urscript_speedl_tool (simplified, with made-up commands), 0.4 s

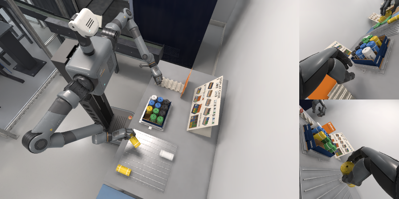R -114 1129 322, 66 75 -10, 72 -58 38, 40, tips 17 19 124, 26 75 124, 6 76 124, -14 42 56. L 87 1147 792, 22 91 -36, -46 42 78, 20, tips 17 -29 123, 25 -65 124, 6 -65 124, -13 -40 66. Base. Camera 1275, 2 88 48, 100 -2 0

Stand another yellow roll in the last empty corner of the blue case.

right: speedl(in_tool([0.057, 0.084, -0.015, -0.16, 0.11, 0.68]), a=5)
right: rq_move(187)
right: set_thumb([0.000, 0.000, 0.000])
right: set_index([0.000, 0.000, 0.000])
right: set_middle([0.000, 0.000, 0.000])
right: set_ring([0.000, 0.000, 0.000])
left: speedl(in_tool([0.000, 0.000, 0.000, 0.00, 0.00, 0.00]), a=5)
left: rq_move(203)
left: set_thumb([0.000, 0.000, 0.000])
left: set_index([0.000, 0.000, 0.000])
left: set_middle([0.000, 0.000, 0.000])
left: set_ring([0.000, 0.000, 0.000])
set_base([0.000, 0.000, 0.000])
